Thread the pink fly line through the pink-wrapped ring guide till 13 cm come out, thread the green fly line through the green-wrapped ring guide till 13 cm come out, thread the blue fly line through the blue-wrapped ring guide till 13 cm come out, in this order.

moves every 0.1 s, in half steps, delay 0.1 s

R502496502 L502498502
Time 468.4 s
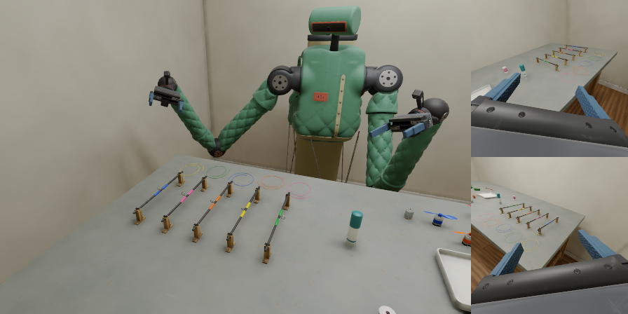C526 R424574518515523404410464477110e466664620 L614579445412520457465534587110e663684514

R502492502 L502492502
R502478502e500482498 L502480502e498482500
R502462502e502466498 L504464500e498466504
R504448502e500452500 L504450502e498452502
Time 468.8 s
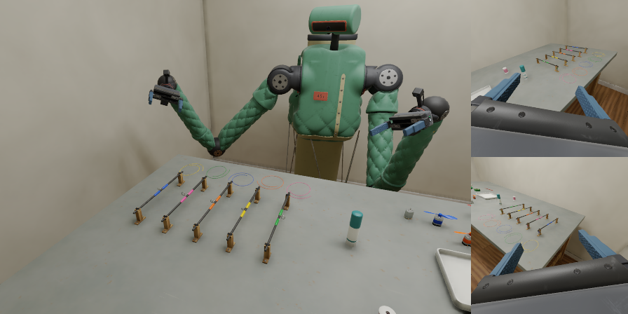C526 R424571518515523404410464477110e466663620 L613577445412521457465534587110e663683514

R504442502e494450498 L504444502e498450492
R502444500e494450498 L502446502e498452490
R502450500e498456498 L502452500e498456496
R502454502e500458500 L502454502e498456500
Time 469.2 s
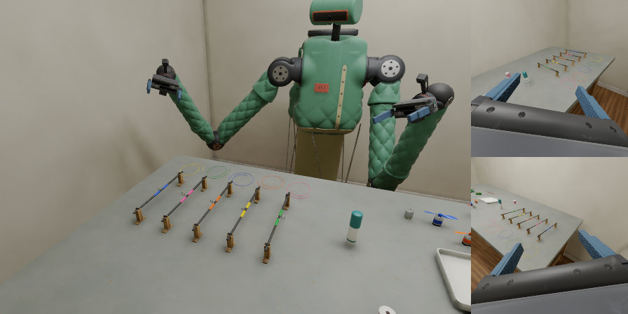C526 R424560518515523404410464477110e465652620 L614566445412521457465534587110e663673513

R502454502e502458500 L502456502e498458502
R504460502e504460500 L502460502e498460508
R504470502e510470500 L504470502e498468514
Le498486512
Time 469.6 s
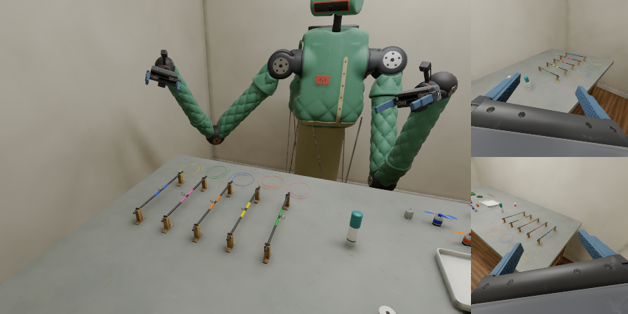C526 R424552518515523404410464477110e465643620 L613557445412521457465534587110e663664513

hold
hold
hold
hold
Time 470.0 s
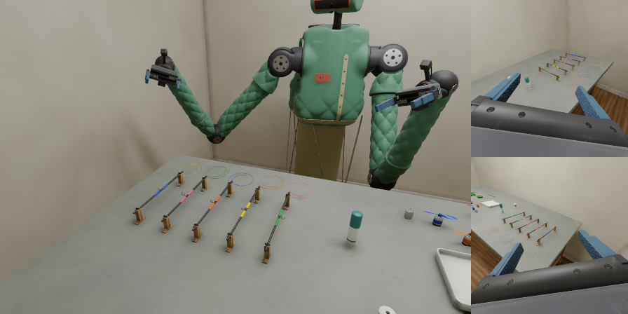C526 R424551518515523404410464477110e467642620 L614557445412521457465534587110e663662514

hold
R504496500
R506496494500498500500
R510498486500496500500 L502498500
R514500478502496500500e498500482
R517502470502494498500e497502474
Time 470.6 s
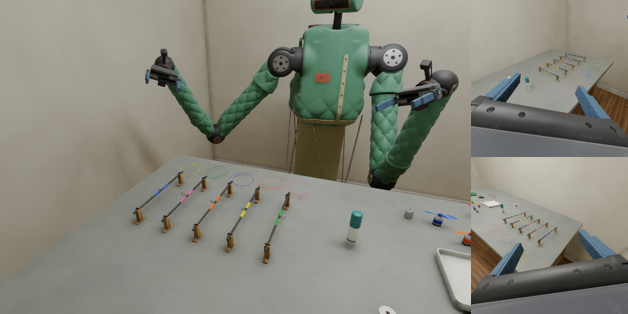C526 R425551517517523404410464476110e466641619 L614557445412521457465534587110e663662514

R523504462502492498500e495500472
R527504455502490498500e495500470
R533506449504490498500e493498464
R539506443504488498500e493498460
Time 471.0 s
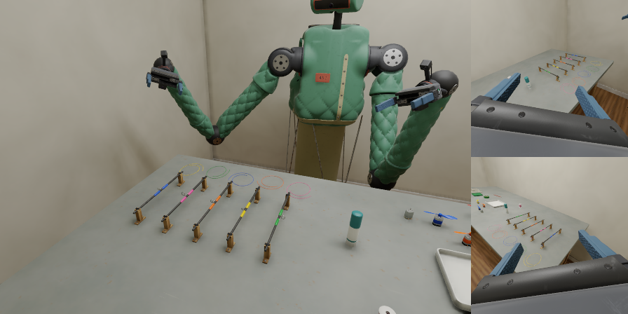C526 R429553508522524406411466470110e465641614 L614557445412521457465534587110e663662514

R545506435504486498500e493498454
R551504431504486498500e493494452
R557506427506484498500e493494448
R562506425506484500500e491492444
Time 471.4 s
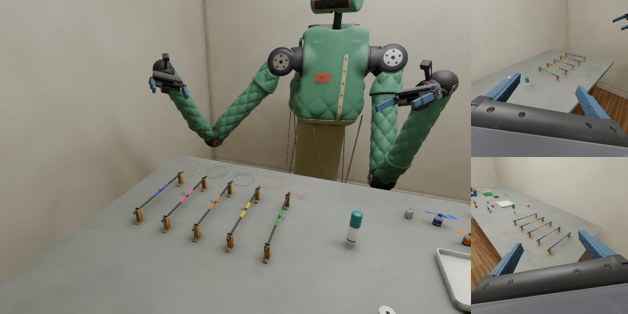C526 R438555495532527409414469461110e464641605 L614557445412521457465534587110e663662514

R568506421506482500500e491490440
R574506418508480500500e493488436
R580506418508480502500e493484434
R586506420508480502500e493484434
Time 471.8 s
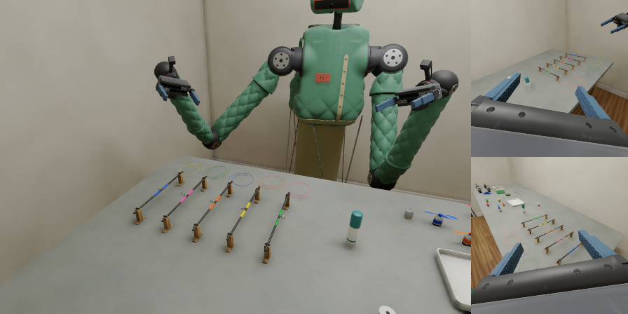C526 R452557477544532416420472448110e462639593 L614557445412521457465534587110e663662514

R594506420510480504500e493480430
R600506418510478506500
R602506424510480506500
R607508428512480506500
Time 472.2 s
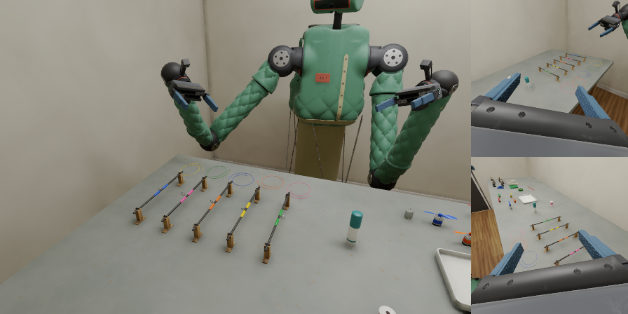C526 R471560460555539426430474434110e461634578 L614557445412521457465534587110e663662514

R609510432512478510500e493468428
R611512436512478512500e493464428
R615514442512480512500e495460428
R613518448514480512500e497460430
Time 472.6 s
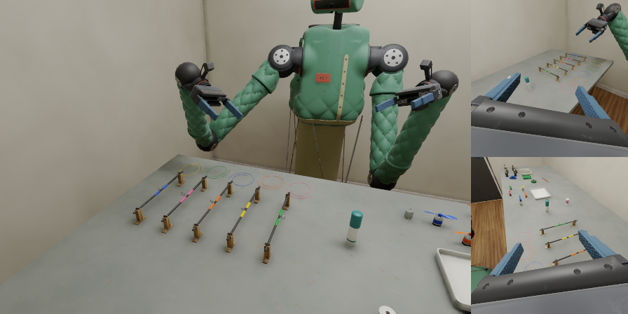C526 R494563445563549439442476422110e459627564 L614557445412521457465534587110e663662514

R611522452514480516500e497456430
R605524460514482518500e497454434
R603526464514482518500e497452436
R597532468514484518500e499450438
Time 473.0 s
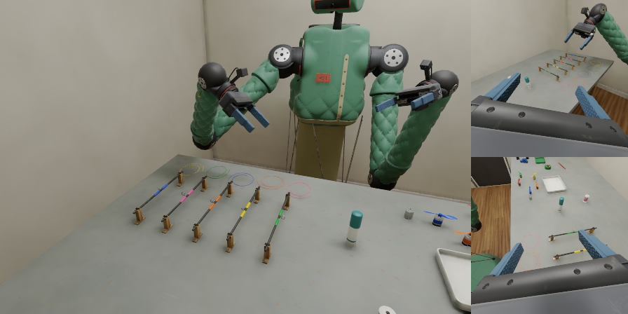C526 R516568434564561454456480412110e458618550 L614557445412521457465534587110e663662514

R589536474512486520500e499450442
R584538480512486522500e499448444
R574538484512488522500e499446448
R564540489512488522500e501446450
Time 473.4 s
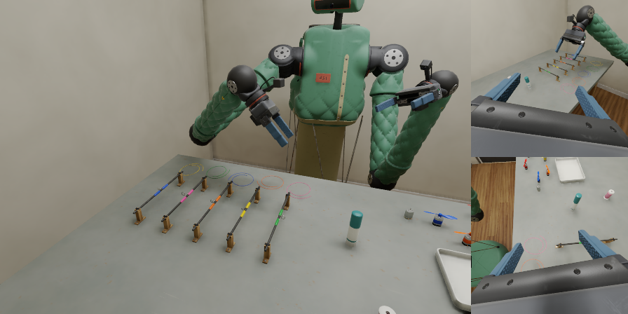C526 R536576428559574468469483406110e457607538 L614557445412521457465534587110e663662514

R556544491512490524500e501446454
R546544493512492524500e501448456
R538544495512494524500e501448460
R530546499510494524500e501448464
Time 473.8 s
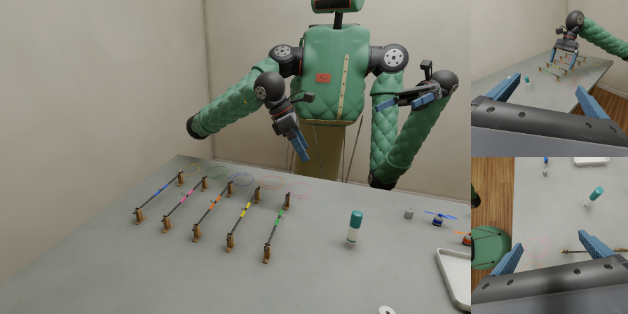C526 R547586426547586479479488403110e456595529 L614557445412521457465534587110e663662514

R522542500510494522500e501450468
R512540502510496522500e501452470
R508540502508496522500e501450472
R502538502508498522500e502454476
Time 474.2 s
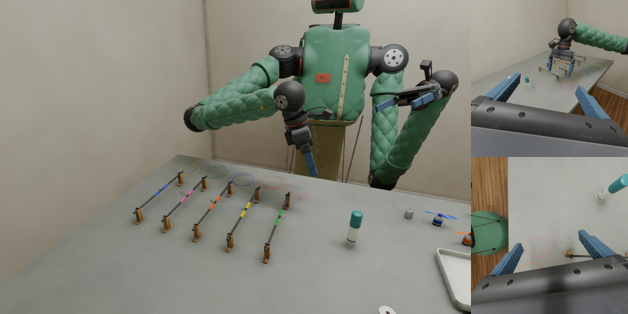C526 R552596425532594488484493401110e456584522 L614557445412521457465534587110e662662514

R496536502508498520500e504460478
R492532504506498520500e504464480
R490528504506500518500e504464482
R488526504506500516500e506466482
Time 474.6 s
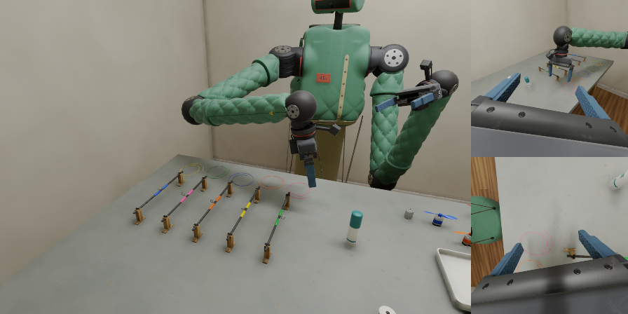C526 R551605425518598494487496401110e455574518 L614557445412521457465534587110e662662514

R486522502504500514500e504470486
R486518502504500514500e504478488
R486514504504500512500e506482488
R488512504504500510500e506482488
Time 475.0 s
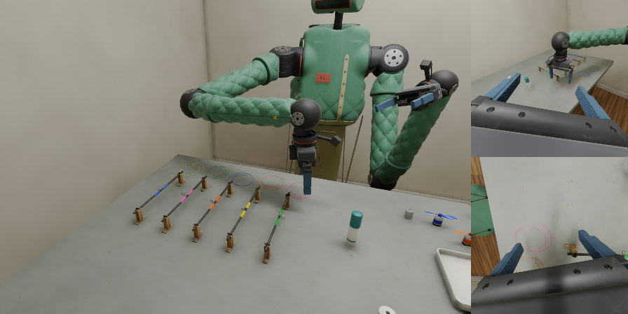C526 R548610426508600498487499401110e455567516 L614557445412521457465534587110e662662514

R488510502502500510500e506486490
R492506502e506492492
R496504502500500504500e506494492
hold
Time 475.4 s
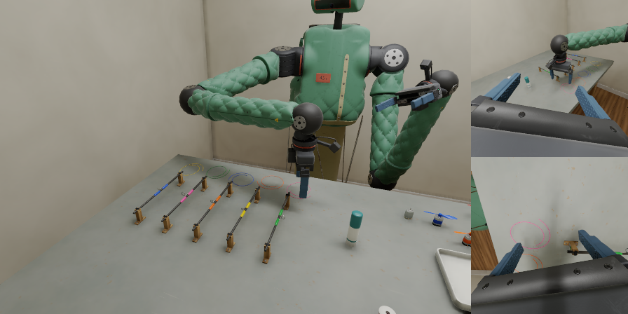C526 R545613426501600500487500401110e455563515 L614557445412521457465534587110e663661514

hold
R502496502
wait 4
R504494502
hold
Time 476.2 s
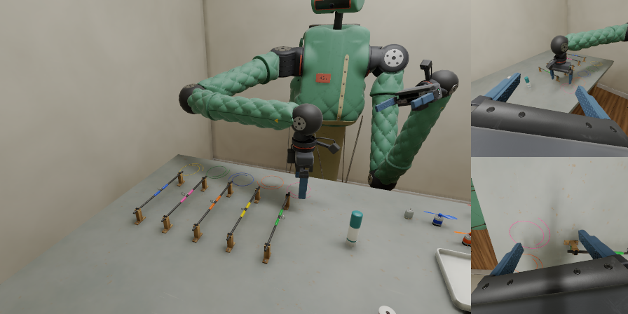C526 R545614426501600500487500401110e455562515 L614557445412521457465534587110e662662514

hold
hold
R502508502502502502460
R502518502502502502460
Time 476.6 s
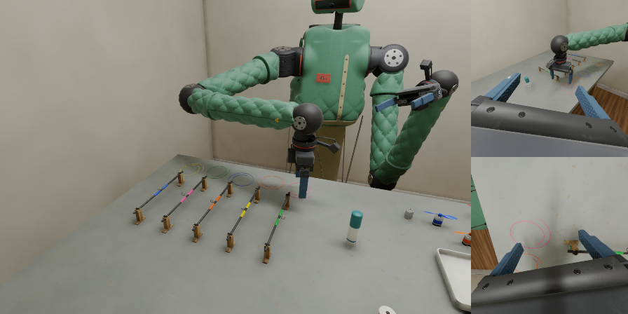C526 R545613426500600500487500401110e455562515 L614557445412521457465534587110e662662514

R504532500500502502460
R504536500500502500460
R502530500500500500460
R502518500500500500460
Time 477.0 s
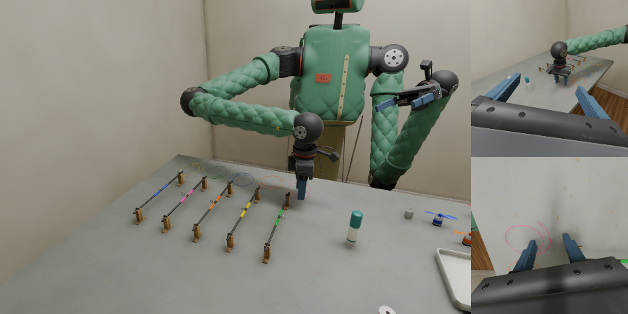C526 R545621426500600501485501401042e456565515 L614557445412521457465534587110e662662514

R502506502500500500477
hold
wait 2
R502498500
R502502500
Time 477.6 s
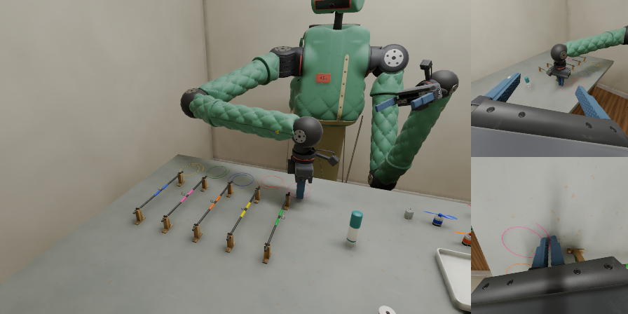C526 R545622426500600501486501401007e456567515 L614557445412521457465534587110e662662514

R502506500498500502500
R502506502
R502506502
R502506500
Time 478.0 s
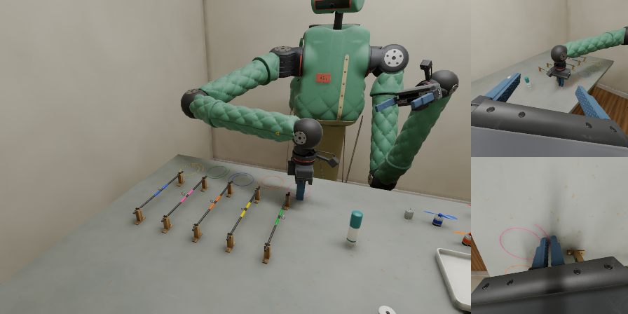C526 R545624426499600500486500401007e456567515 L614557445412521457465534587110e662662514

R502506500
R502496502
hold
hold
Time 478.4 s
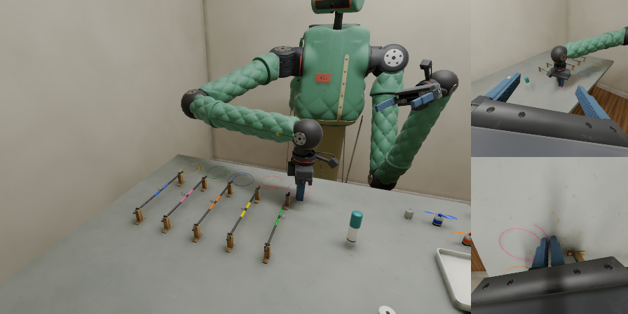C526 R545624426499600500486500401007e456568515 L614557445412521457465534587110e662662514

hold
hold
hold
R502500500500498498500
R504502500
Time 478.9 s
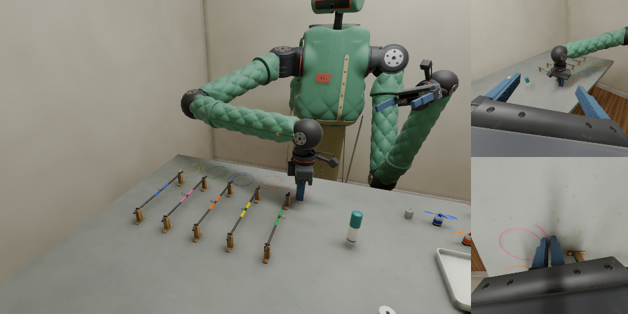C526 R545624426499600500486500401007e456568515 L614557445412521457465534587110e662662514

hold
hold
R502502500500500500497
hold
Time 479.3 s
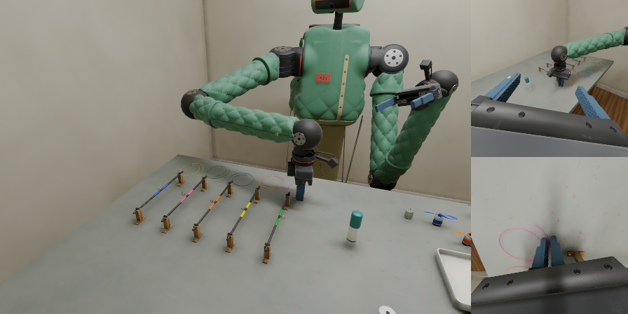C526 R545624426500600500486500401007e456568515 L614557445412521457465534587110e662662514

hold
hold
R502494502
R502480502
R502456502
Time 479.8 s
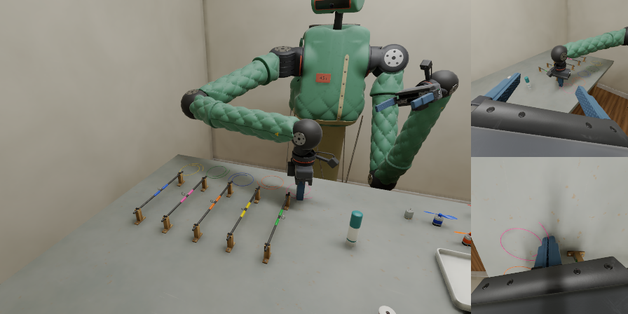C526 R545624426500600500486500401001e456568515 L614557445412521457465534587110e662662514

R502430502
R504426502
R502446502
R502470502e502486494
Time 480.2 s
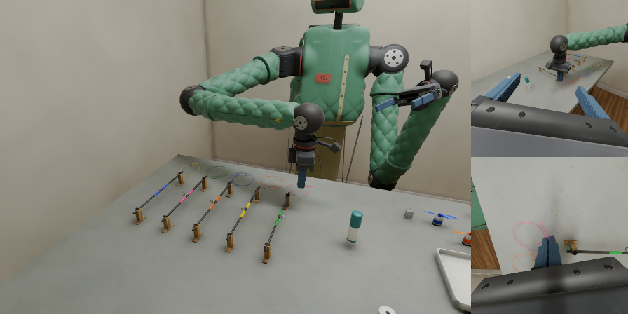C526 R545611426500600500486500401001e456564515 L614557445412521457465534587110e662662514

R502488502500500500500
hold
hold
hold
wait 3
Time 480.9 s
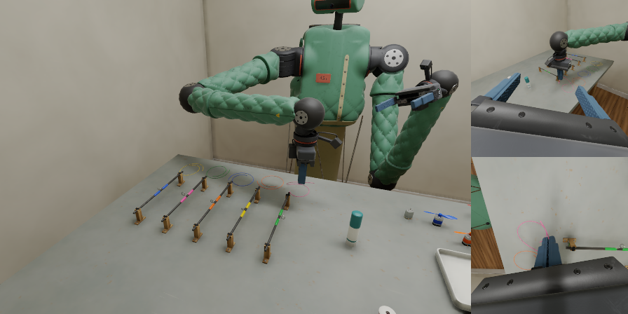C526 R545609426500600500486500401001e455561514 L614557445412521457465534587110e662662514

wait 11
R500492502500496500500
R500486502500490500500
R498476502502482500500
R496468502502474500500
R494462502502468500500
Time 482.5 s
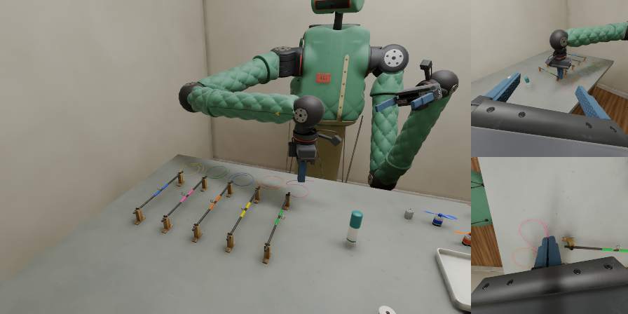C526 R545607426500600500493500400001e455560514 L614557445412521457465534587110e662662514

R492456502502464500500
R492454502504462502500
R492454504504460502500
R494454504502460502500
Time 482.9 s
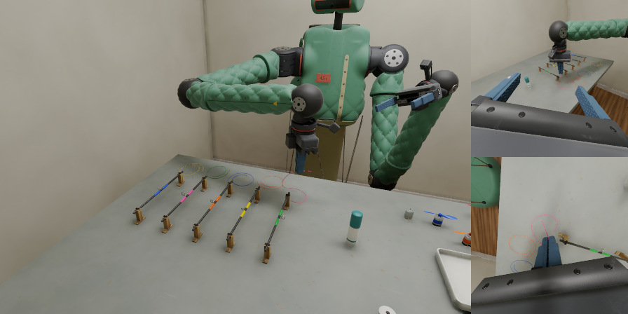C526 R542599426500600502519502402001e455556514 L614557445412521457465534587110e662662514

R492452504502462502500e502472494
R492452502504460502500
R492454502504460502500
R492454504502462502500
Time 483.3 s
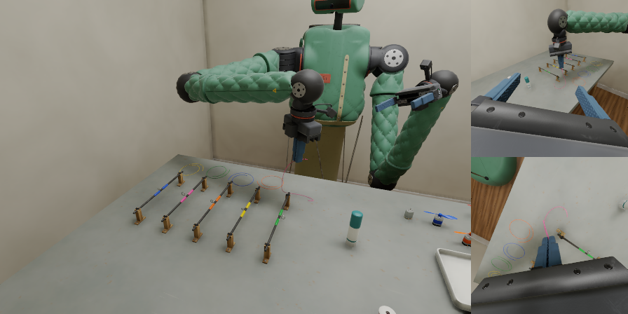C526 R540590426498600504546505412001e454550514 L614557445412521457465534587110e662662514

R492454504502462502500
R492454502502462502500e504468494
R494454502502462502500e502446496 Le500498502
R492452502502460504500e502446498
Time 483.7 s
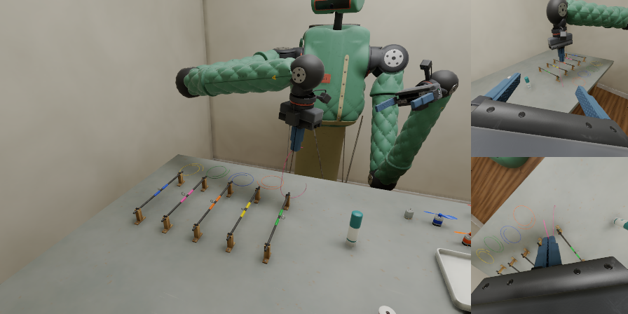C526 R538581427495600505569507428001e454545514 L614557445412521457465534587110e662662514

R492454504500460504500e504466496
R488458504502462504500e500456502 Le500500502
R484462504502462502500e498452506
R476474504500460502500e494476510
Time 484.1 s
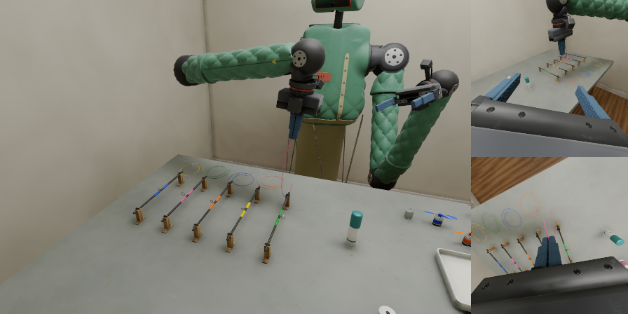C526 R536571427492600504587509451001e453533515 L614556445412521457465534587110e663661515

R470476505500460504500e490488514
R462488509500462504500
R460490509500462504500
R460492509500462504500
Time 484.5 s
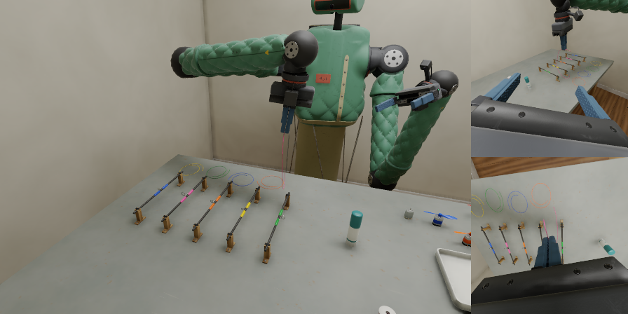C526 R529568428489599501597511478001e450529519 L614557445412521457465534587110e662662513

R460492509500460504500
R460492509500460504500
R458492509500462504500
R458494509500462502500e481500528
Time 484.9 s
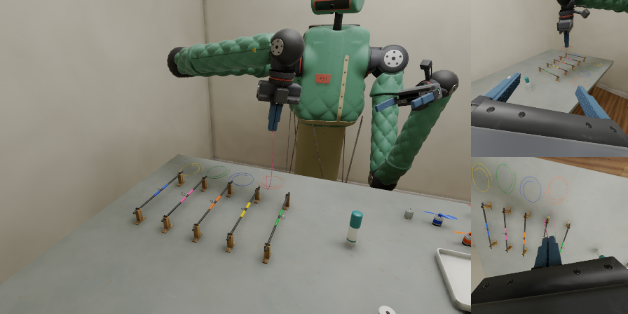C526 R520567429486599498599514507001e446529525 L614557445412521457465534587110e663662513

R458494509498460502500
R460492509498460504500
R460492507498462504500
R460492507498462502500
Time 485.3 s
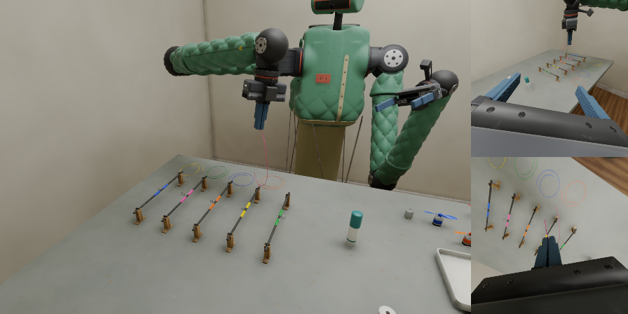C526 R511566431486599493592516535001e441529533 L614557445412521457465534587110e663662514

R456494509498462502500
R458494509498460504500
R458492509498460504500
R460492509498462502500e485502530
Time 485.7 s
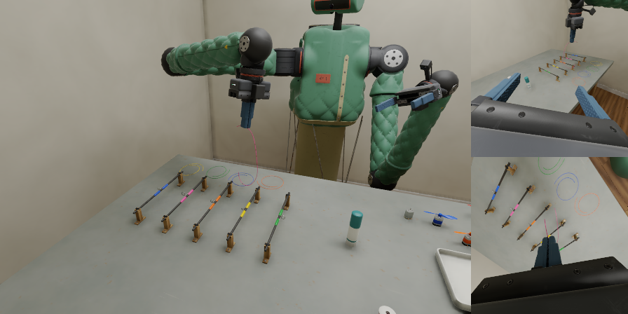C526 R501565432487598488579518559001e436530540 L614557445412521457465534587110e663662514

R458492509498462502500
R460492509496462502500
R460494509496460502500
R458492507496460502500
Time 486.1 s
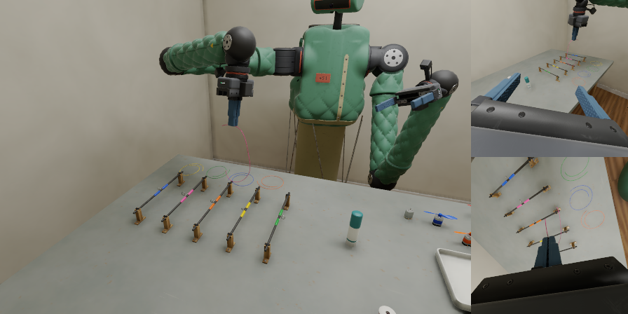C526 R492564433490598483558520579001e432531549 L614557445412521457465534587110e663662514

R458490507496460502500
R458492509498462500500
R460492509498462500500
R458494509496462500500
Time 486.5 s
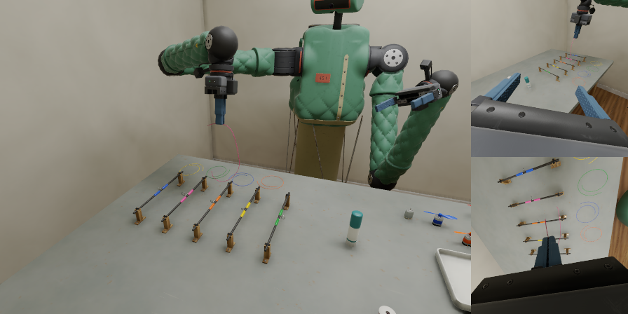C526 R483563435495597478533522592001e429533557 L614557445412521457465534587110e663662514

R460492509496462500500
R458492509496460500500
R460494507496460500500
R460500507496462500500
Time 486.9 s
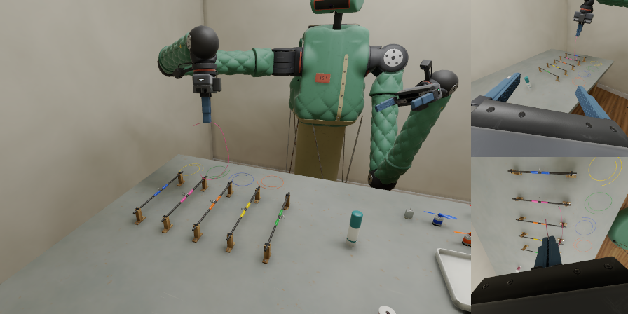C526 R474563436502597475506525597001e426535564 L614557445412521457465534587110e663662514

R460504507496460500500
R462508509498460500500
R462512509498462500500
R464514507496462500500
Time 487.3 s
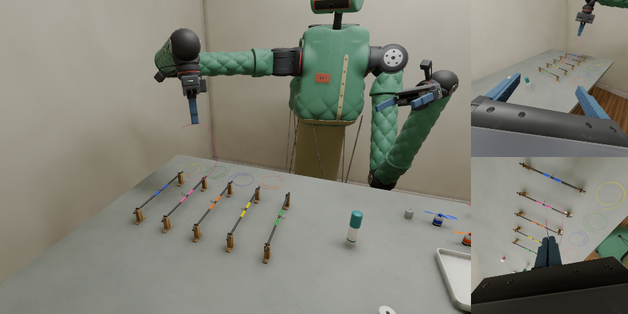C526 R464564437509596475478527594001e425537570 L614557445412521457465534587110e663662514

R464516507496460498500
R462514509496460498500
R462518509498460498500
R470524507498462498500
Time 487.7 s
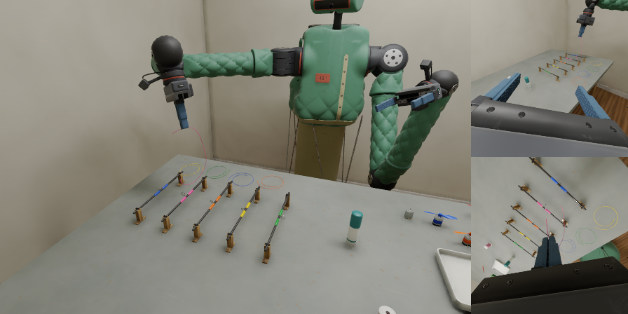C526 R456568438517595476452530583001e424540574 L614557445412521457465534587110e663662514

R476530502498462498500e500510492
R488544496498462498500
R500558492498460500500
R512574488498460498500
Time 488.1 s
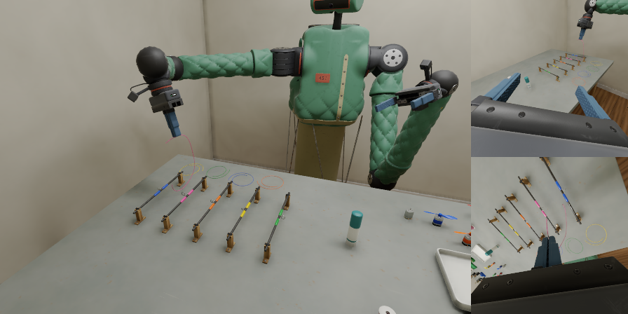C526 R450575439525595481432532566001e424542574 L614557445412521457465534587110e663662514

R518582486498462498500
R520582486498464498500e511530460
R522576488498468498500e511526462
R518568490498476498500e511526464
